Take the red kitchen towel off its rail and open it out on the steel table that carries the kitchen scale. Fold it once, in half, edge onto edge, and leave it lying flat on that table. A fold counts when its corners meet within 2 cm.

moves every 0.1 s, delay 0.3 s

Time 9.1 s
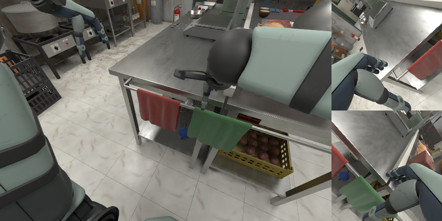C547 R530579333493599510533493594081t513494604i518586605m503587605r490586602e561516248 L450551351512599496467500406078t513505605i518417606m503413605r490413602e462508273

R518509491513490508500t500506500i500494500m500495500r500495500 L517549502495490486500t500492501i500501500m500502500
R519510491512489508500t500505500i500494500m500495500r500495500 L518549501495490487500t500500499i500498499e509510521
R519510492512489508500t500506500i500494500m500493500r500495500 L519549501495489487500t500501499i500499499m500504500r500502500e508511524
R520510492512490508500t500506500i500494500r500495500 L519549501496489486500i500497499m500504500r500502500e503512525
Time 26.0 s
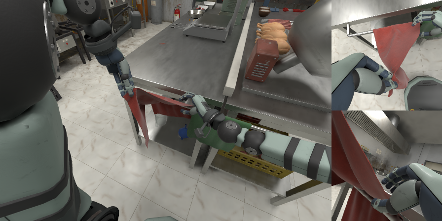C547 R512604352433558547494433574033t513517604i517562605m504563605r490561602e595570267 L475565324532579448510443419000t512467605i517459605m502460605r490462602e472508265

Rm500499500r500495500
Rt500502500i500498500m500497500r500497500
Rt500505500i500496500m500495500r500495500
Ri500496500m500495500r500495500
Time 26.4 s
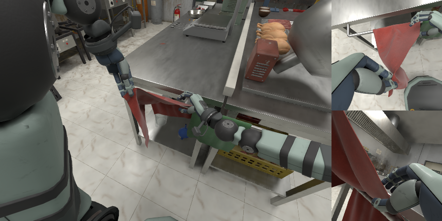C547 R511604353433558547494433574030t513519605i517561605m504562605r490561602e593570268 L475565324532579448510443419000t512467605i517459605m502460605r490462602e472508265

Rt500504500i500496500m500495500r500495500
Rt500504500i500496500m500495500r500495500
Rt499504500i500496500m500495500r500495500
Rt499504500i500495500m500495500r500495500
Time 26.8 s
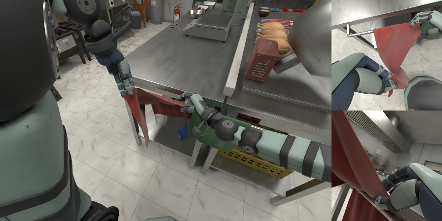C547 R511604353433558547494433574020t513524605i517556605m504556605r490554602e593570268 L475565324532579448510443419000t512467605i517459605m502460605r490462602e472508265

Rt500504500i500495500m500495500r500495500
Rt500505500i500495500m500495500r500495500
Rt500505500i500495500m500495500r500494500
Rt500505500i500495500m500495500
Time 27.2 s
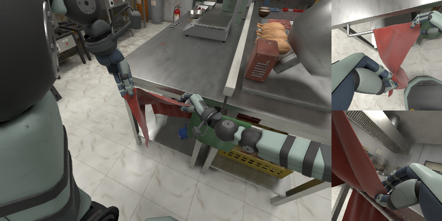C547 R511604353433558547494433574010t513528605i517551605m504550605r490548602e593570268 L475565324532579448510443419000t512467605i517459605m502460605r490462602e472508265

Rt500505500i500495500m500495500r500494500
Rt500505500i500495500m500495500
Rt500506500i500494499m500494500
Rt500507499i500493498
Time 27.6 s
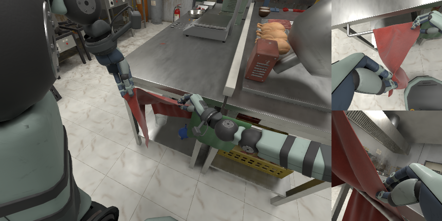C547 R511604353433558547494433574000t513533605i517546606m504544606r490542603e593570268 L475565324532579448510443419000t512467605i517459605m502460605r490462602e472508265

Rt500506498i500496498m500498498
Rt500509498i500495498m500496498
hold
hold
